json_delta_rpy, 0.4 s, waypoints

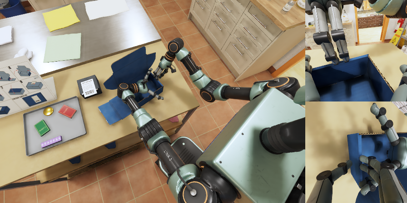R 572 -133 969, 6 44 -90, 10 89 44, 17, tips 0 -18 146, 12 17 146, -12 16 146. L 545 -101 957, -31 -90 -32, -92 37 -15, 126, tips 0 102 126, 12 -102 129, -12 -103 128. Base. Camera 223 277 1780, 28 -30 -91, -69 -72 2

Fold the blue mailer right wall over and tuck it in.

{"right": {"position": {"x": 2.3, "y": 0.6, "z": -18.8}, "rotation": {"roll": -0.1, "pitch": 0.3, "yaw": 0.0}, "thumb": {"thumb_x": 0.0, "thumb_y": 0.5, "thumb_z": 0.0}, "index": {"index_x": 0.0, "index_y": 0.9, "index_z": 0.0}, "middle": {"middle_x": 0.0, "middle_y": -0.4, "middle_z": 0.5}}, "left": {"position": {"x": -7.1, "y": 4.4, "z": -17.2}, "rotation": {"roll": 2.8, "pitch": 7.9, "yaw": 1.0}, "thumb": {"thumb_x": 0.0, "thumb_y": 1.6, "thumb_z": -1.0}, "index": {"index_x": 0.0, "index_y": 0.3, "index_z": 0.1}, "middle": {"middle_x": 0.0, "middle_y": 4.8, "middle_z": 2.8}}}
